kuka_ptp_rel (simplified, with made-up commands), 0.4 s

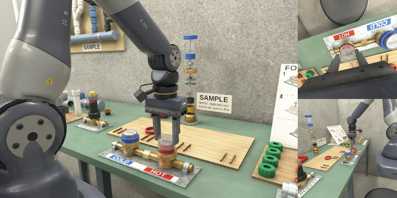R joints 13 24 109 0 47 -12, 395 -76 92, -1 0 -100, 1 100 0, 48. Torso joints 466. Base. Camera -89 -372 340, 79 57 -23, 58 -81 -4

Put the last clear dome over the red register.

PTP_REL {A1 0.01, A2 1.49, A3 0.44, A4 -0.01, A5 -1.93, A6 0.00}
GRIP(43.6)
